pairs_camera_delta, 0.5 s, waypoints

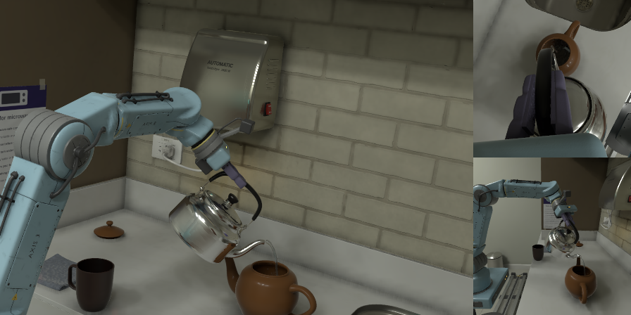R 7 50 1275, 64 74 22, 5 24 -97, 15. Base. Camera 1524, 10 -97 -23

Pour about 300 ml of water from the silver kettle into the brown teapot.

position x=+1 y=-2 z=-1 rotation rx=+0.1 ry=-0.1 rz=+0.4 grip=-15 | base forward=+0 left=+0 turn_left=+0.0
